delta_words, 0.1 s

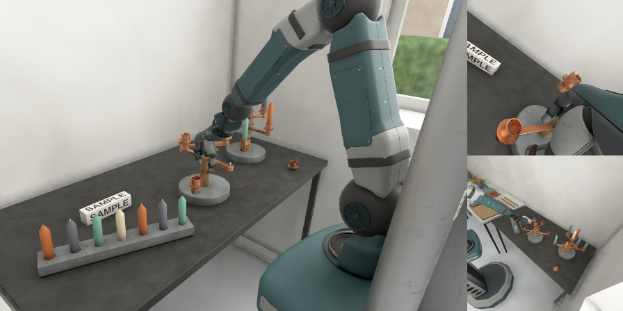R -59 415 868, 0 100 0, -62 0 79, 25, tips 15 19 124, 16 75 125, 6 44 70. Base. Camera 1342, 3 40 92, 100 -7 0

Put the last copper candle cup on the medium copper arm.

R right 43 up 13 away 33 cw 6 open 1t500499500i500500500m501500503 B500500500
